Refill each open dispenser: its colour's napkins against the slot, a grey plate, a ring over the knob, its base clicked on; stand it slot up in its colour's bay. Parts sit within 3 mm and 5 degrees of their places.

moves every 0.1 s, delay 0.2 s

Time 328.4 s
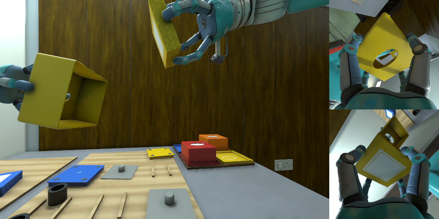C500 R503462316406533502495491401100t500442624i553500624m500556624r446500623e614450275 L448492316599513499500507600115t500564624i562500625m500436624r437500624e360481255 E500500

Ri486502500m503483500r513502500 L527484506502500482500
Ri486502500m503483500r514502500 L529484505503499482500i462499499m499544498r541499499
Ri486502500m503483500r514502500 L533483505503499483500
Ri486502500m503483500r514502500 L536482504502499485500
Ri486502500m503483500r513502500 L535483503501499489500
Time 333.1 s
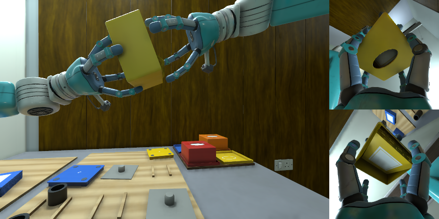C500 R498468320406535503494492401126t500430623i569500624m500570623r430500623e609451280 L479476321594465500500500600115t500564624i562500625m500436624r437500625e376503273 E500500

Li462498499m499545498r541498499
Li462498499m499545498r541498499
Li462498499m499545498r540498499
Li462498499m499545498r540498499
Li462498499m499546498r540498499
Li462498499m499546498r540498499
Li462498499m499546498r540498499
R499499499501499500500 Li462498499m499546498r540498499
R498500499503498500500 Li462498499m499546498r540498499
R495502499505497501500 Li462498499m499546498r540498499
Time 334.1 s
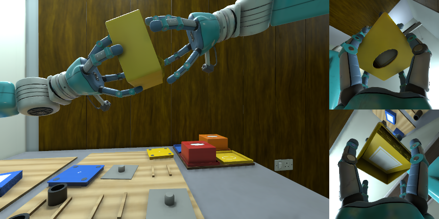C500 R498467320406535503494491401126t500427623i573500623m500573623r427500623e610451280 L479476321594465500500500600115t500564624i562500625m500436624r437500625e376503273 E500500

R492503499506497501500 Li462498499m499546498r540498499
R491503500504498500500 Li462498499m499546498r540498499
R491502499502499500500 Li462498499m499546498r540498499
R493501499 Li462498499m499546498r540498499
Li462498499m499546498r540498499
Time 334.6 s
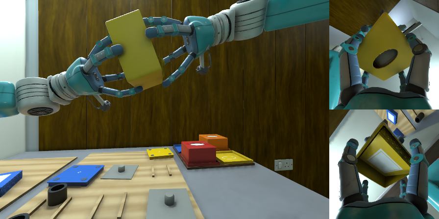C500 R495469321406534501498499400126t500427623i573500623m500573623r427500623e607453282 L479476321594465500500500600115t500564624i562500625m500436624r437500625e376503273 E500500

R499499499 Li463498499m499546498r540498499
Rt500506500i495500500m500495500r505500500 Li463498499m499546498r540498499
Rt500513500i488500500m500488500r512500500 Li463498499m499546498r540498499
Rr512500500 Li462498499m499546498r540498499
Rr507500500 Li463498499m499546498r540498499
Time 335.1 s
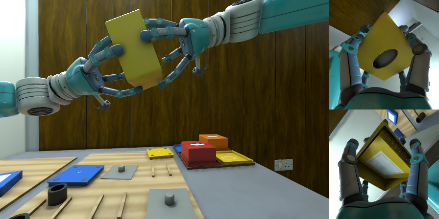C500 R493470321406533501499499400126t500428623i572500624m500572624r428500623e606454283 L479476321594465500500500600115t500564624i562500625m500436624r437500625e376503273 E500500

Rt500508503i488500503m500485504r512500503 Li463498499m499546497r540498499
Rt500519504i471500504m500468504r529500503 Li463498499m499546497r540498499
Rt500528503i459500501m500456501r541500500 Li463498499m499546498r540498499
Li463498499m499546498r540498499
Li463498499m499546498r540498499
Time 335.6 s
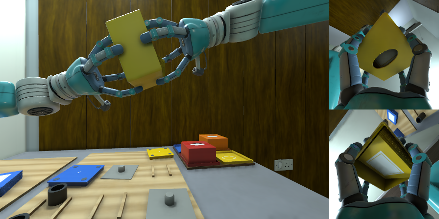C500 R493470321406533501498500400116t500436624i563500624m500565624r437500624e606454283 L479476321594465500500500600115t500564624i562500625m500436624r437500625e376503273 E500500

Li463498499m499546497r540498499
Li463498499m499546497r540498499
Lt500481502i473498501m499533501r529498501
Lt500495502i492500502m500509502r508500502
Lt500501500i501500500m500499500r499500500
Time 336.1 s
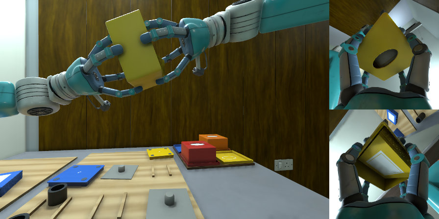C500 R493470321406534501498499400115t500436624i562500625m500565624r438500624e606453283 L479476321594465500500500600115t500564624i562500625m500436624r437500625e376503273 E500500

Lt500502500i502500500m500498500r498500500
Lt500503500i503500500m500497500r497500500
Lt500504500i504500501m500497501r496500501
Lt500505500i506500500m500496500r495500500
Lt500504499i505500499m500497499r496500499
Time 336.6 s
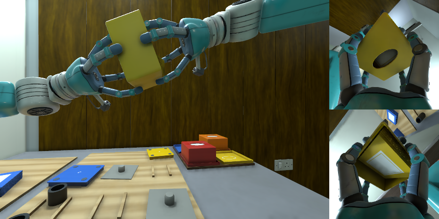C500 R493470321406534501498499400115t500436624i562500625m500565624r438500624e606454283 L479476321594465500500500600122t500568624i565500625m500433624r434500624e376503273 E500500

Lt500502499m500498499r497500498
L498500499i502500499
L494501499i502500499m500498500r498500499
L488503499
L484504498m500499500
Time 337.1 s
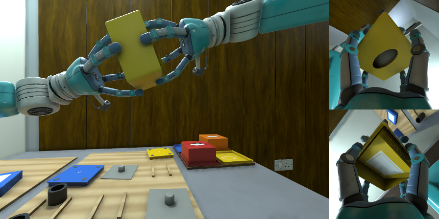C500 R493470321406534501499499400115t500436624i562500625m500565624r438500624e606454283 L479476321594465500500500600126t500573623i571500624m500429623r429500623e376504273 E500500

L487503499
L493502499t500495500i495500500m500505500r506500500
R503501499500500499500 L496502499499500502500t500488500i488500500m500512500r512500500
R507504499500499496500 L496503498499501504500t500488500r512500500
R516511499500499492500 L494507495498501509500t500490500i490500499m500510499r511500500e491480495
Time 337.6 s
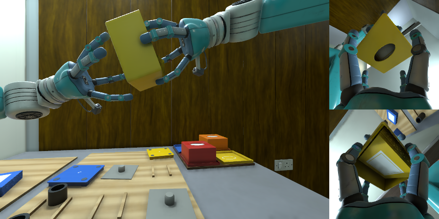C500 R493470321406534501499499400115t500436624i562500625m500565624r438500624e606454283 L473479321594465500500500600126t500572623i571500624m500428624r429500623e373504270 E500500

R524518501501499488500 L491511494497501514500t500493500i490500499m500510499r511500500
R530523501501498484500 L488514494496501517500t500495500i489500500m500511500r512500500
R533525501500498482500 L487516494495501518500t500495500i488500500m500512500r511500500
R534526501500498482500 L487516494495500518500t500494500i488500500m500512500r511500500
R534526501501498482500 L487516493495500519500t500493500i488500500m500512500r512500500
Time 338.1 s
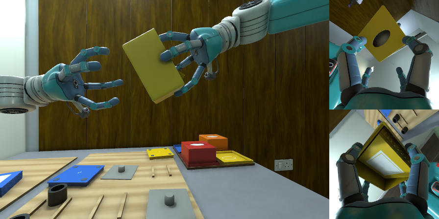C500 R503479321414550499501500400115t500436624i562500625m500565624r438500624e609451280 L469485319599484499501505600097t500556623i554500623m500446623r447500623e367493266 E500500

R534526502501498481500 L487516493495500519500t500492500i488500500m500512500r512500500
R534526502501498481500 L487516494495499519500t500492500i495500500m500505500r505500500
R533526501501498482500e499492496 L487516494496499519500t500491500i495500500m500505500r505500500
R533527501501498482500m501456499e498491496 L488516493496499519500t500490500i497500500m500504500
R533526501501498482500e498494498 L488516493495498518500t500497499i493500499m500507499r507500499
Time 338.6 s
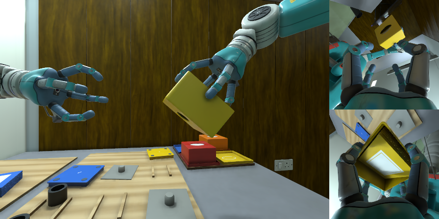C500 R524497323439579497505500400115t500436624i562500625m500565624r438500624e611446276 L461497316597522500496516599070t500545624i538500623m500461623r462500623e363475260 E500500

R533526501501498482500 L488516494495498518500t500489498i480500495m500520495r519500495
R533527501502498481500 L488516494496498519500t500496499i496500499m500504499r504500499
R533527501502498481500 L488517494496498519500t500487497i487500496m500513496r513500496
R532528501502498482500 L488517494496497519500t500501501i510500502m500491502r490500502
R531530501502498483500 L488517494496497519500i509500502r491500502
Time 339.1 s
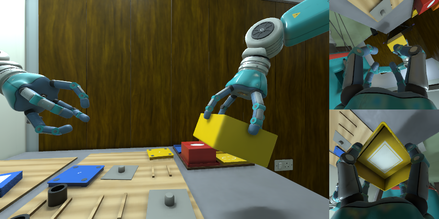C500 R542511324467594497509500400115t500436624i562500625m500564624r438500624e610444275 L454506313586552500488521597046t500534622i525500621m500475621r475500621e363468257 E500500

R528534501502498484500 L488516493497497519500
R523537501502499487500 L488516493497496519500
R514537500501499493500 L488517494497496518500
R506535499500499497500e493512511 L488518494497496519500
R501531499500500499500 L489517494497495519500
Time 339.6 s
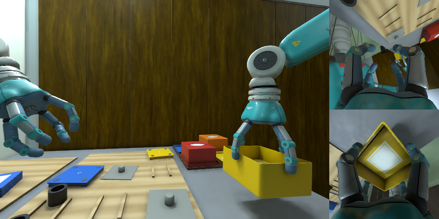C500 R558530325497600500512501401115t500436624i562500625m500564624r438500624e607446278 L447517310562579500474520594054t500534623i534500623m500467623r466500623e365462258 E500500

R500524499 L489517494498495518500e509491509
R500515499 L488517493499495519500
R500506500 L489518493499495519500
R500501499 L488521494499495518500
R500501499 L489525495499496517500
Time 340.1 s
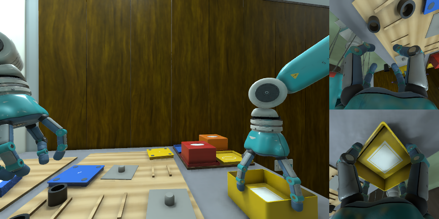C500 R560546325499600501513501401115t500436624i562500625m500565624r438500624e605452283 L438528307527596501458511590055t500534623i535500623m500466623r466500623e370457263 E500500

L491529496499496515500
L494530496499497511500
L497522497500499506500
L499511499
hold
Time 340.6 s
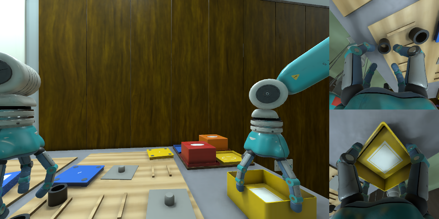C500 R560546325499600501513501401115t500436624i562500625m500565624r438500624e605452283 L433542305502600500451501587055t500534623i535500623m500466623r466500623e375459271 E500500

L500500499
hold
hold
Rt500526502i463499500m501458500r538499500 L500499500
R500500498t500512502i482500502m500480503r518500502 L500500500
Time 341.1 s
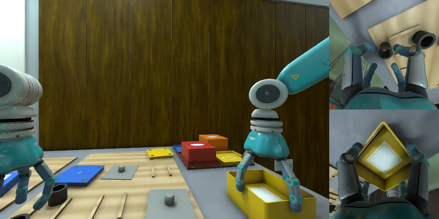C500 R560546325499600501512501401115t500436624i562500625m500565624r438500624e605452283 L433546304500600500451500587055t500534623i535500623m500466623r466500623e376461272 E500500

R500499498t500499500i501500500m500501500r500500501 L500503501
R500499499500499500500t500498500i502500500m500502500r498500500 L501507501e505501505
R500499499t500497500i503500500m500503500r497500500 L501510501
R500499499499500500500t500497500i503500500m500503500r497500500 L501510500
R500498499t500494500i504500500m500503500r494500500 L500510499
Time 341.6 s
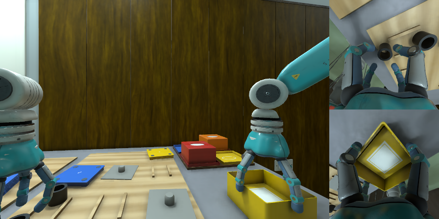C500 R560546325499600501513501401120t500433624i565500625m500567624r436500624e605452283 L433548305500600500451500587055t500534623i535500623m500466623r466500623e377461274 E500500

R500494499i505500499m500503499r494500499 L500507500
R500489499t500502500i499500499m500497500r502500499 L500503499t500496500i496500500m500504500r504500500
R499478499t500511499i491500498m500489499r510500499 L500500499t500488500i488500500m500511500r512500500
R496468499t500511499i491500499r510500499 Lt500488500m500511500
R487468498500501500500t500510499i491500499m500490499r510500499 Lt500488500i488500500m500512500r512500500
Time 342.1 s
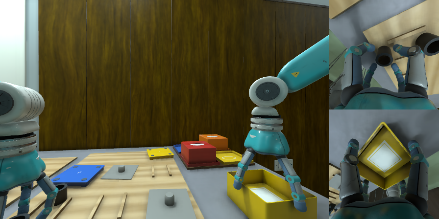C500 R560544325499600500513500401126t500428624i569500624m500570624r430500624e605451282 L433553305500600500451500587054t500534623i534500623m500466623r466500623e378463275 E500500

R475475498t500507500i489500500m500489500r511500500 Lt500497499i496500499m500504499r504500499
R462488499500502500500t500506500i488500500m500488500r512500500 Lt500492496i489500495m500512495r512500495
R453498500t500506500i488500500m500488500r512500500e463497516 Lt500486492i480500490m500521489r521500489
R449504500500502500500t500507500i489500500m500488500r512500500 Lt500484492i478500489m500524488r523500488
R448506500500503499500t500507500i488500500m500488500r512500500
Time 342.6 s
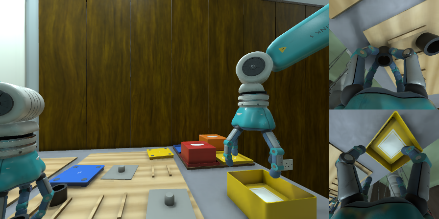C500 R549531325499600500511501401096t500444623i553500623m500553623r447500623e600445282 L433553305500600500451500587034t500523623i524500623m500476623r476500623e378463275 E500500

R449507499t500508500i488500500m500488500r512500500 Lm500522489
R449507499500502500500t500508500i488500500m500488500r512500500
R450510499500503500500t500509500i488500500m500488500r511500500
R452515499t500511500i494500500m500495500r505500500
R462520500500501500500t500512500i494500500m500495500r505500500
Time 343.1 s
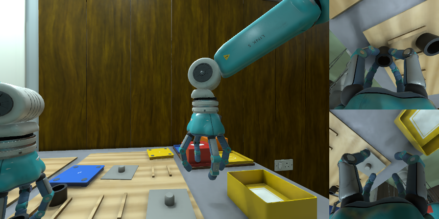C500 R518536325500600500506500400065t500456623i535500623m500534623r466500623e571450292 L433553305500600500451500587032t500522622i522500622m500477622r477500622e378463275 E500500

R473523500500501501500t500512500
R485517499501501501500t500504499i491500498m500491498r509500498
R495509499t500503500i499500500m500499500r501500500
Rt500502500
R500500500500500500500t500503500
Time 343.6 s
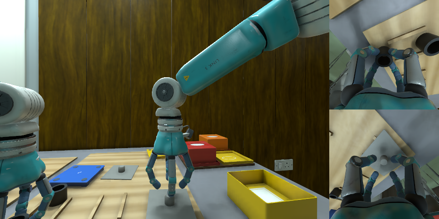C500 R503546325500600499504499400044t500470623i527500623m500527623r473500623e560458294 L433553305500600500451500587032t500522622i522500622m500477622r477500622e378463275 E500500

hold
hold
hold
R501498499
hold
hold
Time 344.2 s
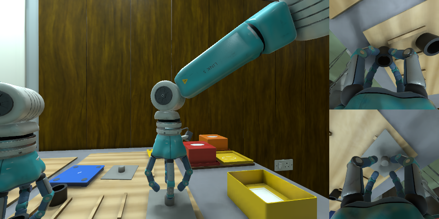C500 R503547325500600500504500400042t500472623i527500623m500527623r472500623e559459294 L433553305500600500451500587032t500522622i522500622m500477622r477500622e378463275 E500500

hold
R500500499
R501502498
R502506498
R502508499501501500500
R501509499
R500509499
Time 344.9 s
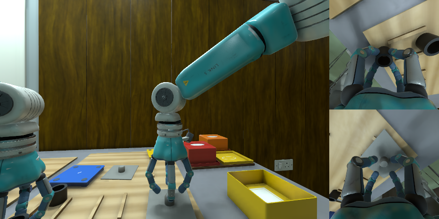C500 R503549325500600500504500400042t500472623i527500623m500528623r472500623e559459295 L433553305500600500451500587032t500522622i522500622m500477622r477500622e378463275 E500500

R499506499
R500503499
hold
R500499499
Rt500504500i495500500m500496500r504500500
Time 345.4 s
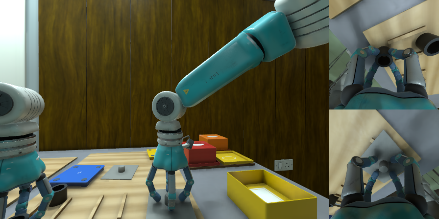C500 R503553324500600500503500400042t500472623i527500623m500528623r472500623e559462295 L433553305500600500451500587032t500522622i522500622m500477622r477500622e378463275 E500500

Rt500512500i488500500m500488500r512500500
Rt500512500i487500500m500488500r512500500
Rt500512500i488500500m500487500r513500500
Rt500505498i491500497m500492497r508500497
Rt500510494i484500491m500484491r517500491
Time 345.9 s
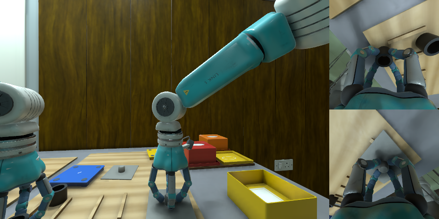C500 R503553325500600500503500400022t500483623i518500624m500518624r481500624e559462295 L433553305500600500451500587032t500522622i522500622m500477622r477500622e378463275 E500500

Rt500516489i476500483m500475483r525500483
Rt500517490i475500484m500475484r526500484
Rr526500483
Rm500475484
Rt500516490i476500484m500474483
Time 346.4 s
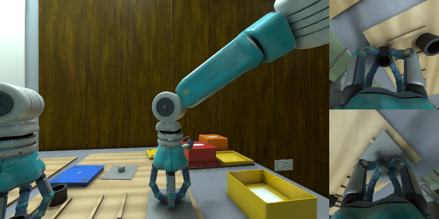C500 R503553324500600500503500400018t500485622i515500622m500516623r483500623e559462295 L433553305500600500451500587032t500522622i522500622m500477622r477500622e378463275 E500500

Rt500517490i475500484r527500482
hold
R500497499
R500493499i475500483m500473482
R502487499
R509476499500499500500
R518467499e519476494
R533469498499498500500e530475493
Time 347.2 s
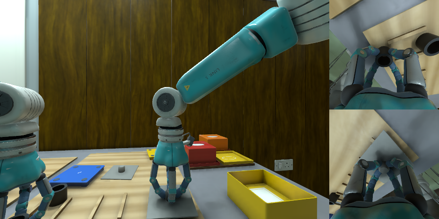C500 R504550324500600500503500400018t500485622i515500622m500516623r483500623e559460295 L433553305500600500451500587032t500522622i522500622m500477622r477500622e378463275 E500500

R545476498499498500500
R551481498499498501500
R553484498499497501500
R553485498
R553486498500498500500
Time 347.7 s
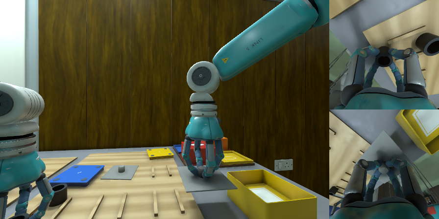C500 R525536324499600499507499400018t500485622i515500622m500516623r483500623e578448291 L433553305500600500451500587032t500522622i522500622m500477622r477500622e378463275 E500500

R552490498500497500500
R549495498499497501500
R539505498e527503488
R527513498500499500500
R513512499i475500484m499473482r528500481
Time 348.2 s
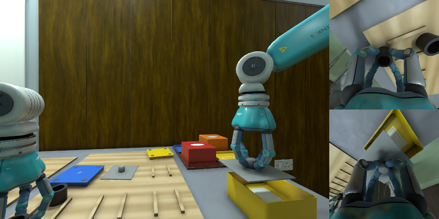C500 R554532324497600499512499401018t500485622i515500622m500516623r483500623e602446281 L433553305500600500451500587032t500522622i522500622m500477622r477500622e378464275 E500500

R504508499
hold
hold
hold
hold
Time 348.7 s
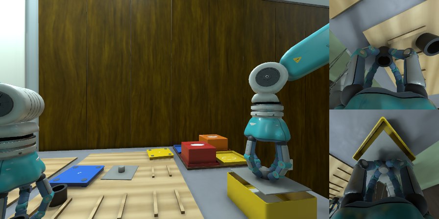C500 R559537323498600499513499401018t500485622i515500622m500516623r483500623e607448280 L433553305500600500451500587032t500522622i522500622m500477622r477500622e378464275 E500500

Rm499473482
Rm499473482
Rm499473482
R500499499m499473482
Rm498473482
Rm498473482
R501499500m498473482
R501500501i476500485m498473482
R502503502m498473482
R504507504500499501500m498473482
R504510504m498473482
R502512503m498473482
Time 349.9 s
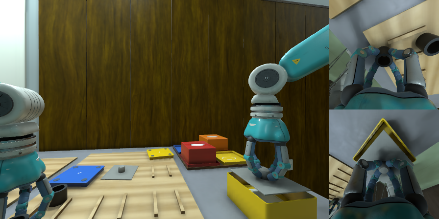C500 R559538324498600499512499401018t500485622i515500622m500516623r484500623e606449281 L433553305500600500451500587032t500522622i522500622m500477622r477500622e378464275 E500500

R500513501m498473482
R500514499m498473482
R501513499m498473482 Li479501490r521501490
R500512500m498473482
R500510500m498473482
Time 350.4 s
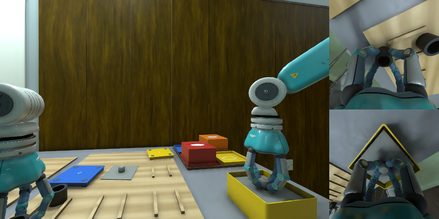C500 R560546326497600498513499401018t500485622i515500622m500516623r484500623e606453283 L433553305500600500451500587032t500522622i522500622m500477622r477500622e378464275 E500500

R500506499m498473482
R500502499m498473482
Rm498473482r528500480
Rm498473482
Rt499516491m498473482
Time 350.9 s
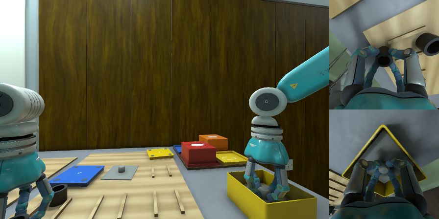C500 R560551326497600499513499401018t500485622i515500622m500516623r484500623e606456284 L433553305500600500451500587032t500522622i522500622m500477622r477500622e378464275 E500500

Rm498473482
Rt500508496i487500494m499485492r516500492 L500497499
Rt500501500i499500500m500499500r501500500 L500494499
Rt500499500i501500500m500501500r499500500 L500486499
Rt500497500i502500500m500502500r498500500 L500476499
Rt500496499i503500499m500503499r497500499 L500468499
Rt500493500i508500500m500506500r494500500 L500463499
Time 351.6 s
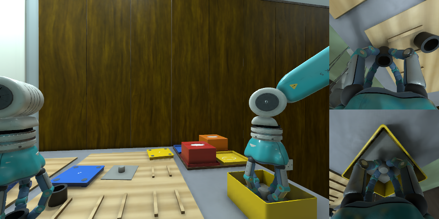C500 R560551326497600499513499401021t500483623i516500623m500518623r481500623e606456284 L433549305500600500451500587032t500522622i522500622m500477622r477500622e377462274 E500500

R500496500m500506500r494500500 L500463499
R500492500t500496501r496500500 L500466499
R501483500 L500473499
R501472499 L500483499
R501465499t500499500 L500491499
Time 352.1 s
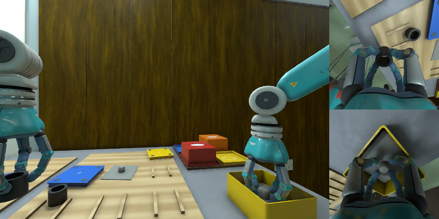C500 R560549326497600498513499401034t500476623i524500623m500524623r476500623e606456284 L433531305500600500451500587032t500522622i522500622m500477622r477500622e375455268 E500500

R501463499 Li479501490m500523488r521501490
R501469500e501485491 Li479501490r521501490
R500480499 Li479501490r521501490
R500489499 Li479501490r521501490
Li479501490r521501490
